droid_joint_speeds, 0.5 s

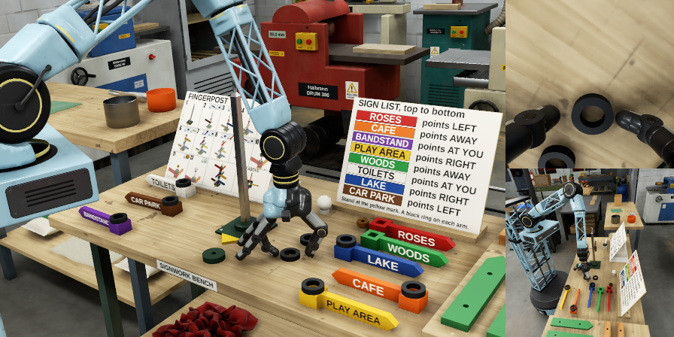R joints -16 59 -25 115 -111 -22 -25, 618 -56 15, 1 -1 -100, -77 64 -2, 61, tips 0 -45 168, 30 119 162, 0 39 169, -30 125 157. Torso joints 586. Base. Camera -79 -1100 711, 47 81 -36, 85 -53 -7

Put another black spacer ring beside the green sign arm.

[0.02, 0.02, 0.02, -0.01, 0.02, 0.02, -0.02, 0.82, 0.000, 0.015, 0.001, 0.000, 0.000, 0.000, 0.000, -0.019, -0.009, 0.000, -0.002, 0.003, -0.001, 0.000, 0.000, 0.000]
